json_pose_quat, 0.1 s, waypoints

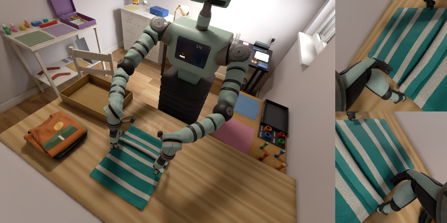R 577 -116 57, -40 -9 -91, 89 19 -41, 66, tips 13 0 104, 18 78 105, 3 79 105. L 572 135 57, -40 7 -91, -90 16 41, 65, tips 12 -1 104, 18 -78 105, 3 -78 105. Base. Camera 875 227 794, -62 -23 -75, -48 87 12
{"right": {"position": [0.577, -0.116, 0.057], "rotation": [0.132, -0.615, -0.760, 0.163], "gripper": 0.066, "thumb": [0.013, 0.000, 0.104], "index": [0.018, 0.078, 0.105], "middle": [0.003, 0.079, 0.105]}, "left": {"position": [0.572, 0.135, 0.057], "rotation": [0.136, 0.627, -0.750, -0.160], "gripper": 0.065, "thumb": [0.012, -0.001, 0.104], "index": [0.018, -0.078, 0.105], "middle": [0.003, -0.078, 0.105]}, "base": [0.000, 0.000, 0.000]}

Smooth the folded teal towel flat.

{"right": {"position": [0.583, -0.115, 0.062], "rotation": [0.117, -0.618, -0.764, 0.144], "gripper": 0.063, "thumb": [0.013, 0.002, 0.104], "index": [0.018, 0.077, 0.105], "middle": [0.003, 0.077, 0.105]}, "left": {"position": [0.579, 0.135, 0.062], "rotation": [0.122, 0.630, -0.754, -0.142], "gripper": 0.062, "thumb": [0.012, -0.002, 0.104], "index": [0.018, -0.077, 0.105], "middle": [0.003, -0.077, 0.105]}}
